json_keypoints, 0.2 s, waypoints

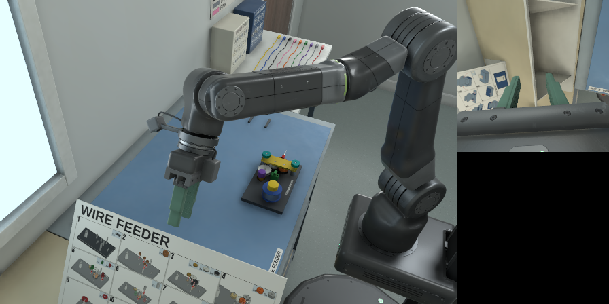R 478 437 1150, -2 49 -87, 2 -87 -49, 40. Base. Camera 253 843 1688, 26 -72 -64, -92 -39 7
{"arm": {"points": [480.0, 378.6, 1254.9, 477.5, 463.6, 1165.1, 478.7, 411.1, 1135.6]}, "base": [0.0, 0.0, 0.000]}

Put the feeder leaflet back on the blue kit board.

{"arm": {"points": [480.7, 387.5, 1249.5, 478.6, 473.2, 1160.3, 479.8, 420.9, 1130.4]}, "base": [0.1, -0.1, 0.000]}
